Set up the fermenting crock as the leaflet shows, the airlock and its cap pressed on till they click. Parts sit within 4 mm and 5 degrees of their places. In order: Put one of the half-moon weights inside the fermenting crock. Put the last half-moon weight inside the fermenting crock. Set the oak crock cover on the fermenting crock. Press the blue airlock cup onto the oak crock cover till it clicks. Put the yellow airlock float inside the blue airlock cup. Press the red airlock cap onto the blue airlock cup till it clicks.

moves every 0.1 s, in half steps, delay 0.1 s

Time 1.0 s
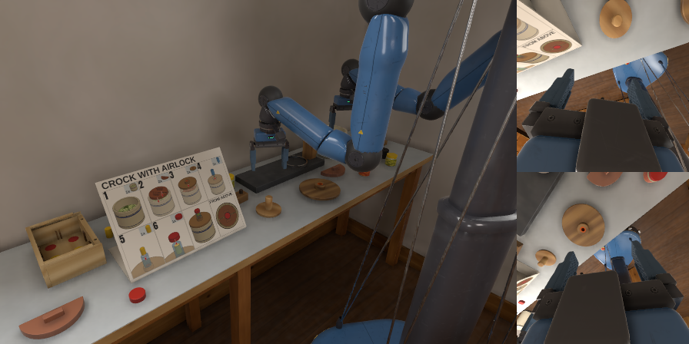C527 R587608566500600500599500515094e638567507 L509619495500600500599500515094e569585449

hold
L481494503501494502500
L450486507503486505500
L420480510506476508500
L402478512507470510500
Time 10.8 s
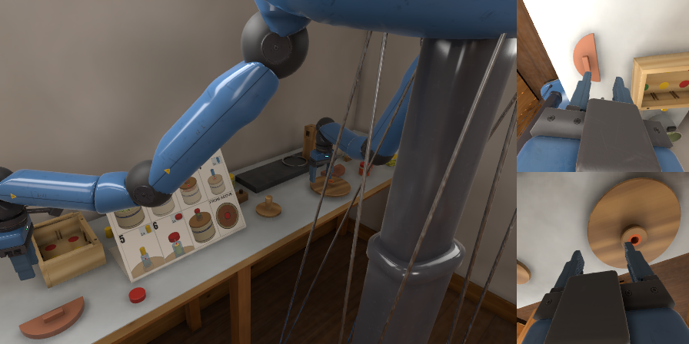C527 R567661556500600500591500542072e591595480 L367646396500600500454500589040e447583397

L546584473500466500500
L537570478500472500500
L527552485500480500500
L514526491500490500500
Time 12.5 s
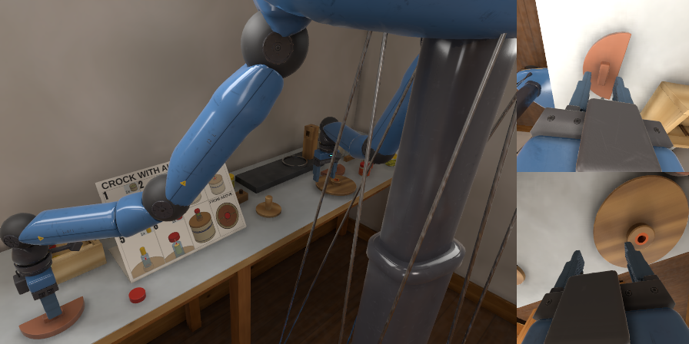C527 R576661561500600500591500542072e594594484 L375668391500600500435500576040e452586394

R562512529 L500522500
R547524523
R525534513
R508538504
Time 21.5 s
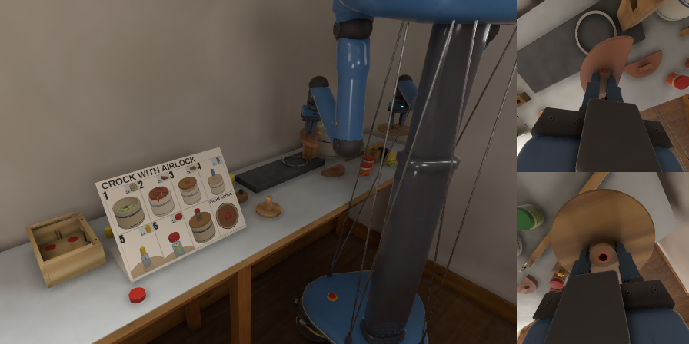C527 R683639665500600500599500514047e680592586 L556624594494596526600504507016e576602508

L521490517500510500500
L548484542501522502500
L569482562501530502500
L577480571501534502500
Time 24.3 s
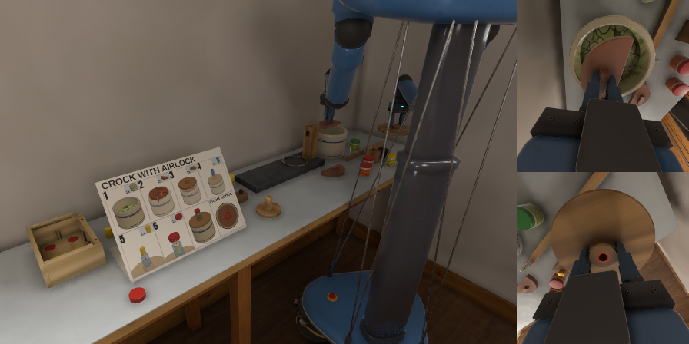C527 R683639665500600500599500514047e680592586 L593632664500600500565500424016e581581585

L495504513
L492512527
L493522522
L498530508
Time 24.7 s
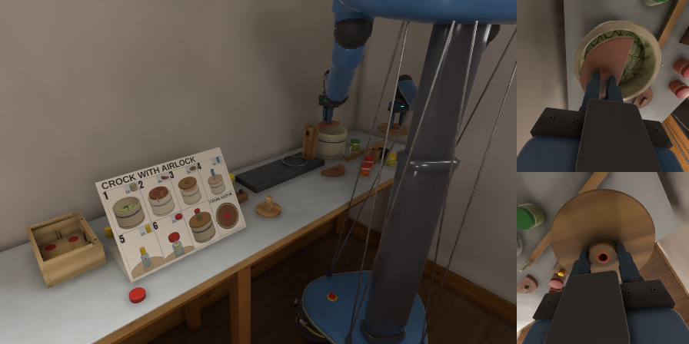C527 R683639665500600500599499514047e680592586 L591636668500600500565500424016e581578589

L500534500
L501536497
L501536497
L501536497
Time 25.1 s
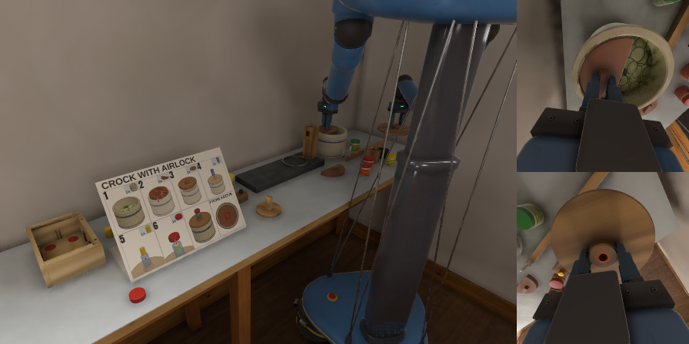C527 R683639665500600500599499514047e680592586 L591644668500600500565500424016e581577590

L501536497
L501534497
L500518500
hold
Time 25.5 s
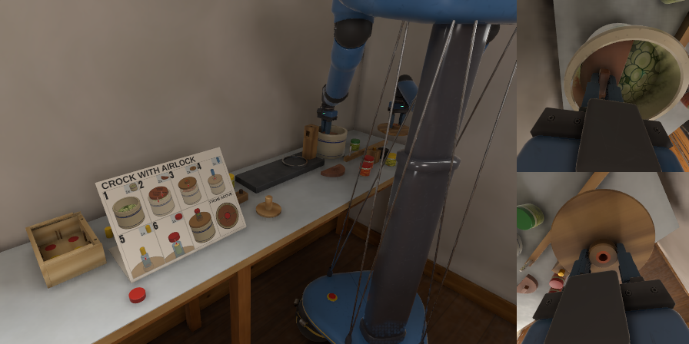C527 R683639665500600500599499514047e680592586 L591651668500600500565500424016e581576591

hold
hold
L499504498500500500514
hold
hold
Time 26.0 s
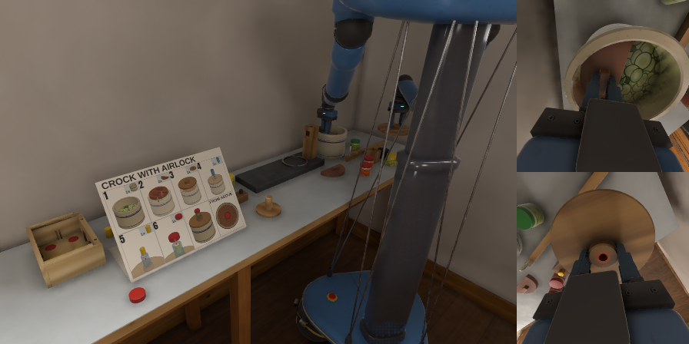C527 R683639665500600500599500514047e680592586 L591651668500600500565500424016e581575591

hold
hold
hold
L501494497
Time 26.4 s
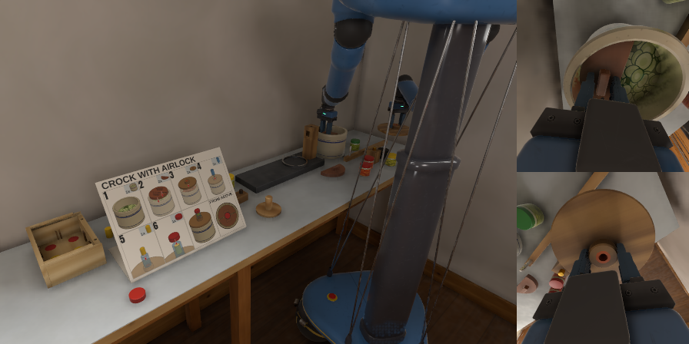C527 R683639665500600500599499514047e680592586 L591651668500600500565500424030e581576591

L501470497
L502444496500500500510
L505438482
L509446460502500499500
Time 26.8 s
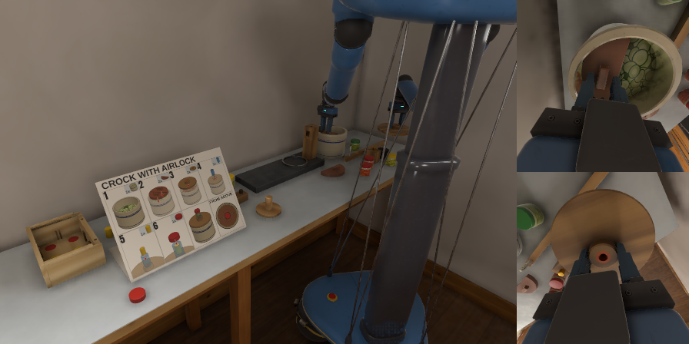C527 R683639665500600500599500514047e680592586 L592643668500600500565500424031e581579587

L516468434
L521492411502502499500
L524502399503502501500
L524502399
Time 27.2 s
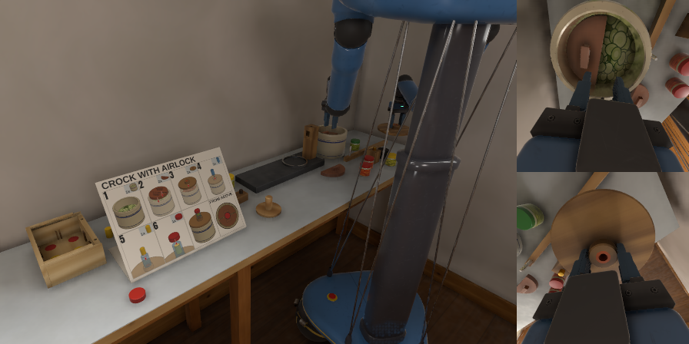C527 R683639665500600500599500514047e680592586 L596638652501600502564501423040e581592570

L524502399502500499500
L522506401
L515516401
L507528403
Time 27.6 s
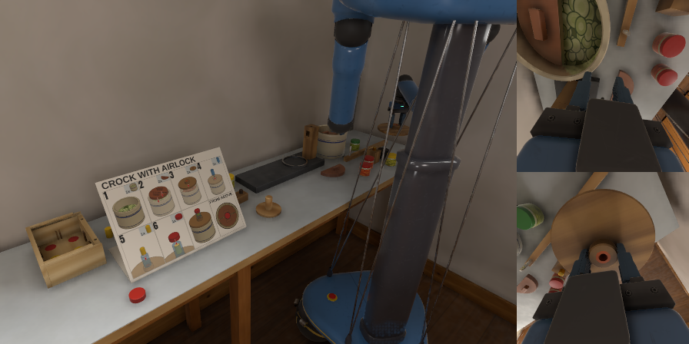C527 R683639665500600500599500514047e680592586 L601638631501600504564503423040e579600551

L494548412
L481562426497502499500
L472570434496502501500
L471572440496500501500
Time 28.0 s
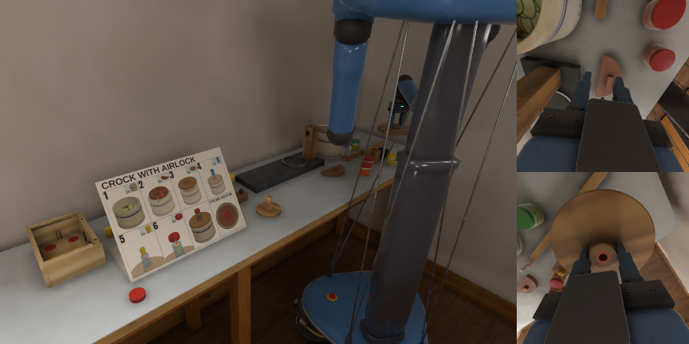C527 R683639665500600500599500514047e680592586 L598652611501600503563502423040e574604533

L475562449496500501500
L481546462497500502500
L488524479
hold
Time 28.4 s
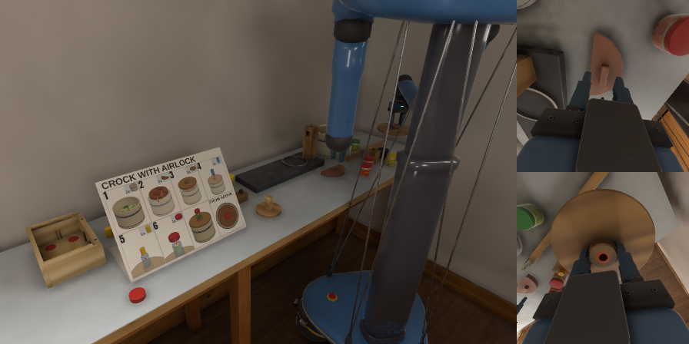C527 R683639665500600500599499514047e680592586 L594662602500600500564500423040e572604525

L500500500
hold
L500502500
L499516498
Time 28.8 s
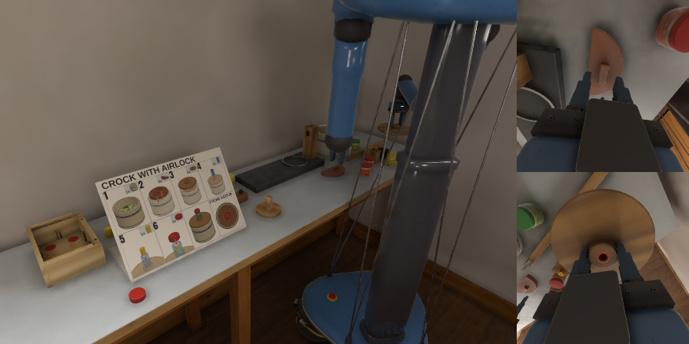C527 R683639665500600500599500514047e680592586 L594663602500600500564500423040e572604525

L499530498
L499534498499500498500
L500530500
L500518500
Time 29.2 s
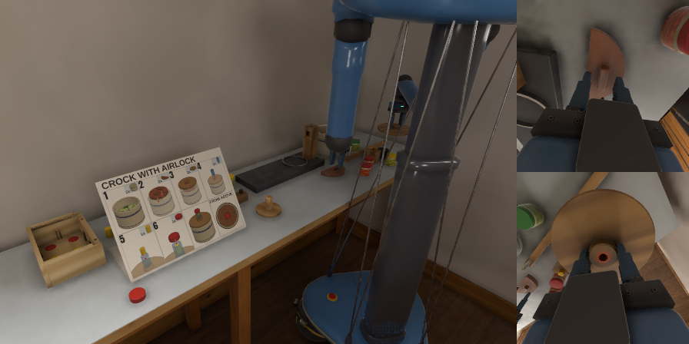C527 R683639665500600500599499514047e680592586 L593669602500600500564500423040e572604526

hold
hold
L501500497500500500460
hold
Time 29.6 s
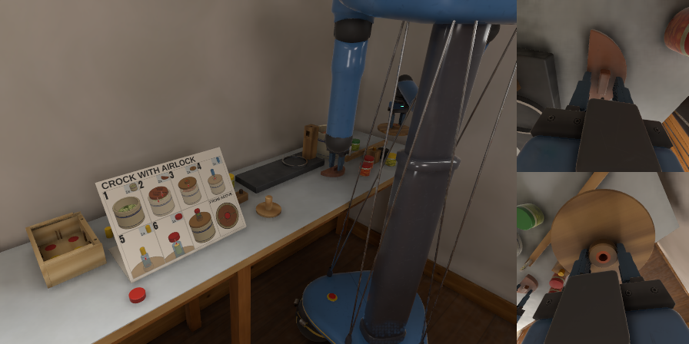C527 R683639665500600500599500514047e680592586 L594671602500600500564500423040e572604526

hold
hold
hold
hold
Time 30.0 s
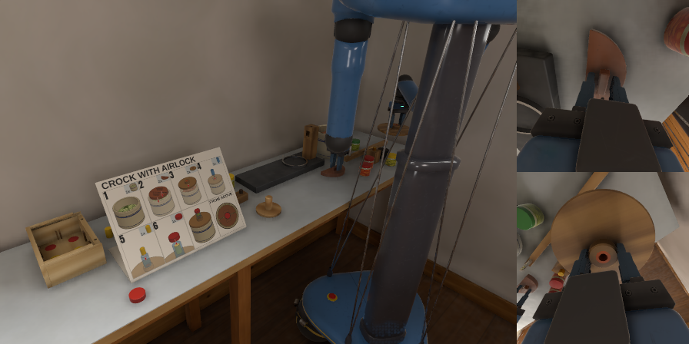C527 R683639665500600500599499514047e680592586 L594671602500600500564499423016e572604526

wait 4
L500500500
L500496500
L500470500
L501440502
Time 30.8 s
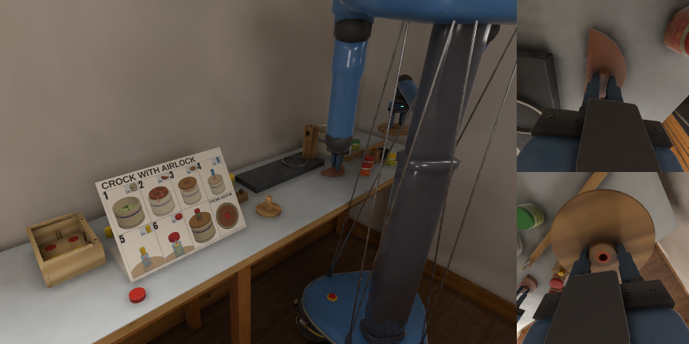C527 R683639665500600500599499514047e680592586 L594666602500600500564499423016e572604525

L506420508503500501500
L512416518504500499500
L522416533506500498500
L530416547508500497500
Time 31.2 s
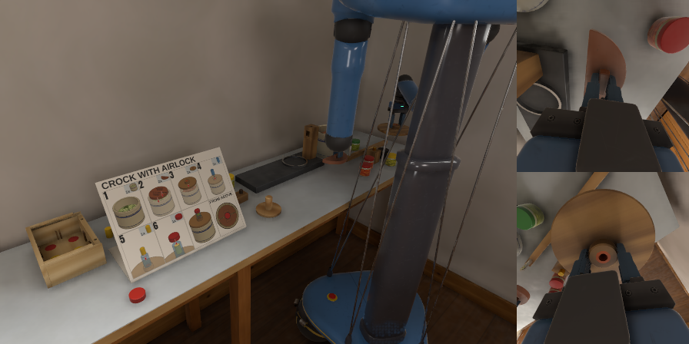C527 R683639665500600500599499514047e680592586 L596651606501600503564502423016e573604529

L532420558508500497500
L529428565508500497500
L520444576
L512460586500500500500
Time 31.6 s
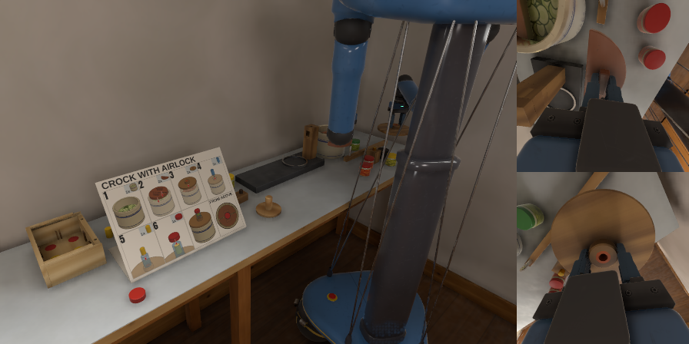C527 R683639665500600500599499514047e680592586 L602636621503600508564504423016e578602544

L504476594497498502500
L499488598495498503500
L496494597494500502500
L496492594494500502500
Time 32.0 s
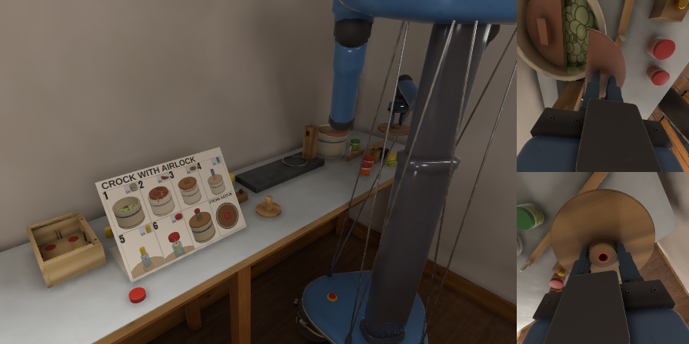C527 R683639665501600500599499514047e680592586 L602633646501600502564501423016e582594566

L496492580497500502500
L497494560498500501500
L499496530
L500496507500500500500
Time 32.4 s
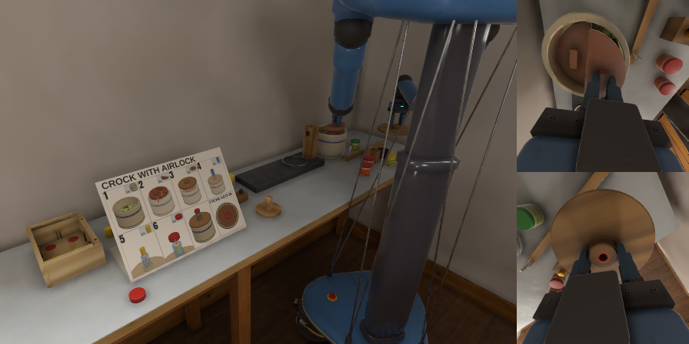C527 R683639665500600500599500514047e680592586 L602632657500600500564500423016e584585579

hold
hold
hold
hold
hold
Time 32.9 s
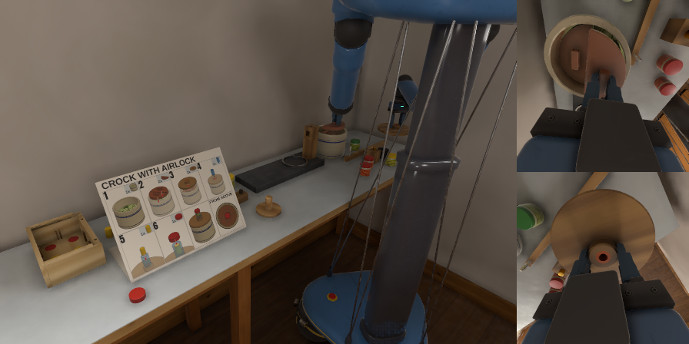C527 R683639665500600500599500514047e680592586 L602632656500600500564500423016e584585579

L501496497
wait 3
L502514499500498500500
L502532499
L501540497
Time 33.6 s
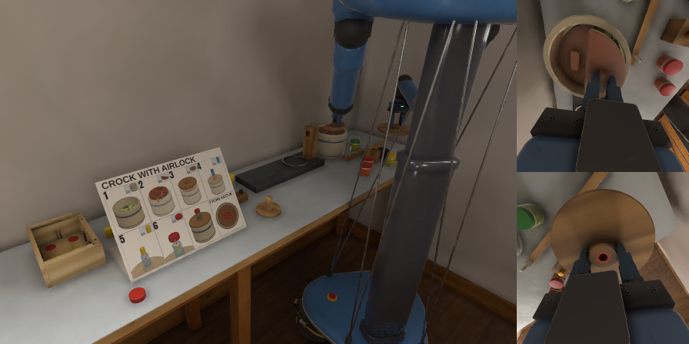C527 R683639665500600500599499514047e680592586 L602635656500600500565500424016e584586579

L501540497
L501540497
L501540497
L499540498
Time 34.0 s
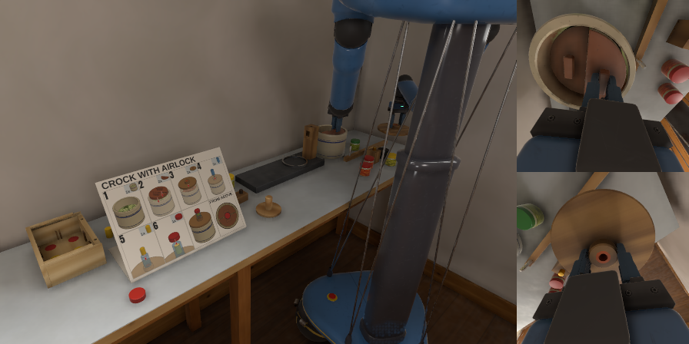C527 R683639665500600500599499514047e680592586 L602646656500600500565500424016e584586578

L499536498
L499520498
hold
hold
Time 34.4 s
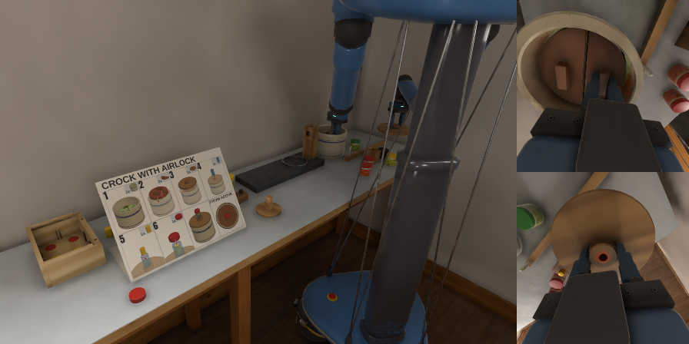C527 R683639665500600500599499514047e680592586 L602651656500600500565500424016e584586579

L501504497500500500514
hold
hold
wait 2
L500498500
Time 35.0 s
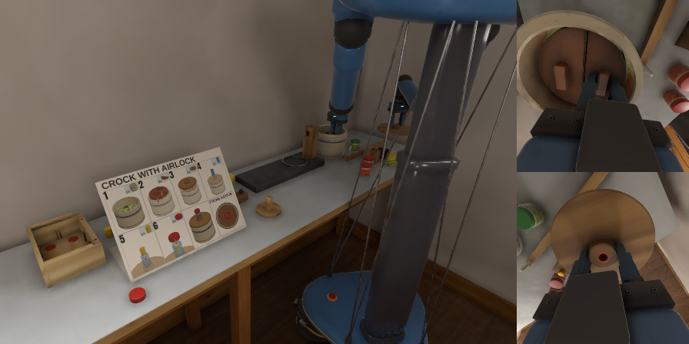C527 R683639665500600500599499514047e680592586 L602651656500600500565500424030e584586578

R485494496 L500480500
R457488493 L500450500
R432484488 L491430494503498501530
R415480485 L478424481507492500500
